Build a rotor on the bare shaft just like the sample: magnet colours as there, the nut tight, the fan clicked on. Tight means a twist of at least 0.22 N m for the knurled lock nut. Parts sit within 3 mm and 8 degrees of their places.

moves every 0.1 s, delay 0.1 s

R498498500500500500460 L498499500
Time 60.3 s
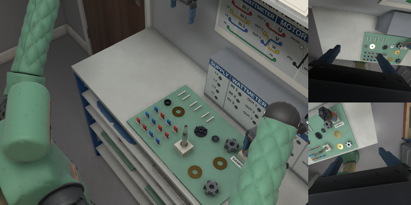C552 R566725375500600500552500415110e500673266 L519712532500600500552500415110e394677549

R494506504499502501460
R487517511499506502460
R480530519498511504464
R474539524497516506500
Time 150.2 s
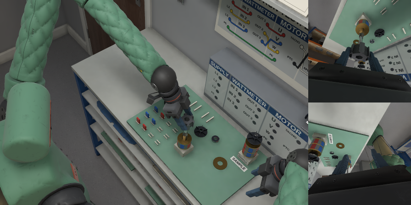C552 R567760375458589517462500408068e525717258 L521760436541589482539500592053e408648510

L497499500500500499500e508504502
hold
L498499501
hold
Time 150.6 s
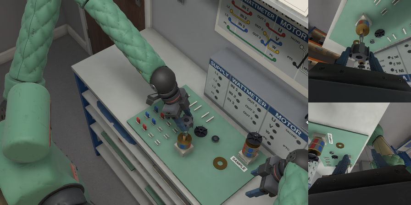C552 R567759375458589517462500408068e525717257 L520761436542589482539500592053e408648511

hold
hold
hold
L499514500
L499529500500499500500
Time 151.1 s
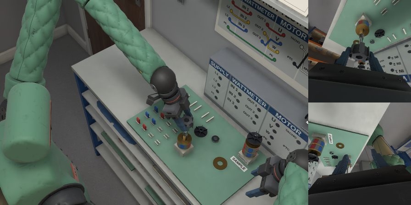C552 R567759375458589517461500408068e525717257 L521761436542589482539500592053e409648510

L499531500
L499520499
L498511500
L497507501
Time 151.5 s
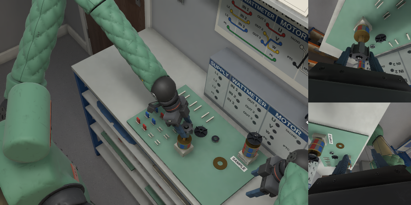C552 R567760375458589517461500408068e525717257 L521773436542589483538500592053e415648505

L498504501
L499503501
hold
L498499500
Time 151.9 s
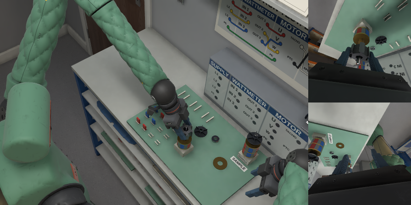C552 R567759375458589517462500408068e525717257 L521776436542589483538500592053e416648503

L497498500
L497498499
hold
L499499500
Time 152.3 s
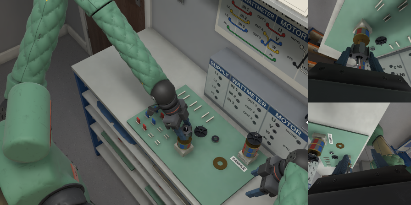C552 R567759375458589517461500408068e525717257 L521776436542589483538500592053e416648503

L499500501
L499501501
hold
hold
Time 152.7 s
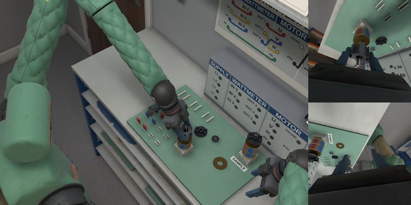C552 R567759375458589517461500408068e525717257 L521777436542589483538500592053e417648503

hold
L498506500
L498513500
L498514500
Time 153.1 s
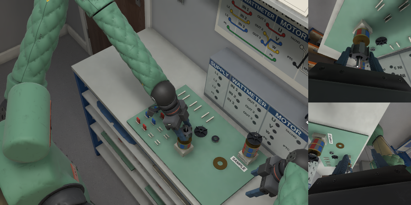C552 R567759375458589517461500408068e525717257 L521779436542589483538500592053e419648500

L498509500
L498505501
L498503501
hold
